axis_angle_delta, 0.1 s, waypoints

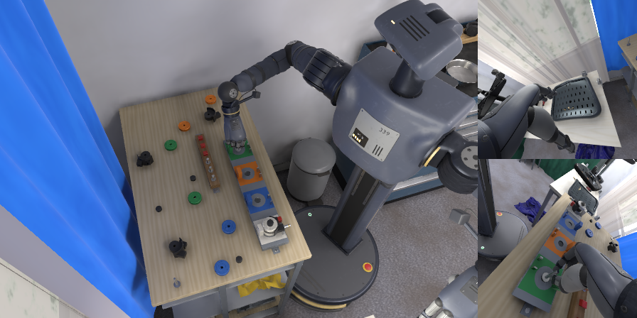R 240 -417 69, -6 -13 -99, 41 90 -14, 0, tips 15 38 124, 16 57 125, 6 44 65, -10 42 58, -22 41 52. L 380 360 400, 0 0 -100, -100 0 0, 96, tips 15 12 123, 21 -106 124, 4 -106 125, -13 -107 122, -28 -104 102. Base. Camera 809 235 1199, -38 -43 -82, -75 66 0

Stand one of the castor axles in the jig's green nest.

right position: -0.3 -0.6 -0.2; rotation: 0.92 -0.39 0.00 6.5; gripper: 0.1; thumb: 0.1 0.5 -0.2; index: 0.1 -0.6 -0.2; middle: 0.0 0.0 0.1; ring: 0.1 -0.1 0.1; little: 0.1 0.0 0.1
left position: -0.1 0.1 0.0
base: 0.0 0.0 0.0
